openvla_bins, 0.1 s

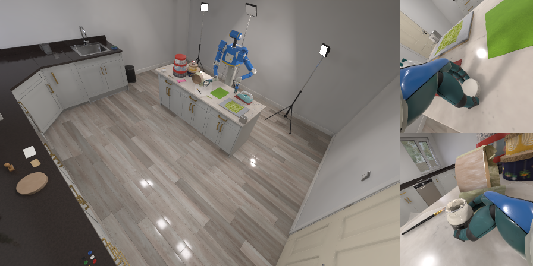R 104 -846 2901, -48 86 -20, -87 -42 26, 55, tips 15 13 124, 20 83 125, 4 84 125. L 614 -720 2907, -13 69 72, 14 -70 70, 50, tips 15 -12 125, 21 -77 125, 4 -77 125. Base. Camera 1527, 12 -69 -72

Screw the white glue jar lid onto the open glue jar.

128 128 128 128 128 128 107 128 128 128 128 128 128 128 128 128 128 128 128 128 128 128 84 129 119 123 128 134 126 129 133 126 128 128 128
